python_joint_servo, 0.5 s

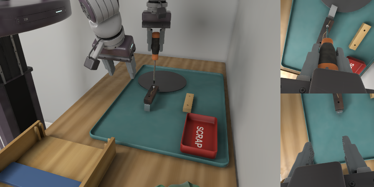R joints 6 34 41 71 42 46 -129, 489 -128 206, -1 48 -88, 100 1 -1, 55. L joints -14 45 21 69 0 45 116, 537 75 222, 0 0 -100, 98 21 0, 30. Torso joints 908. Base. Camera 714 -661 456, -26 83 -49, 95 30 0
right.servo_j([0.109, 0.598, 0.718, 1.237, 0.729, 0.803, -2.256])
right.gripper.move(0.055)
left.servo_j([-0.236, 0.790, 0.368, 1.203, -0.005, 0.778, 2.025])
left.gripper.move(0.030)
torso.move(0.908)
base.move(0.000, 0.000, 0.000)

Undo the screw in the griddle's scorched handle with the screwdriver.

right.servo_j([0.109, 0.599, 0.718, 1.236, 0.729, 0.803, -2.257])
left.servo_j([-0.236, 0.774, 0.363, 1.209, -0.005, 0.795, 2.025])
left.gripper.move(0.021)
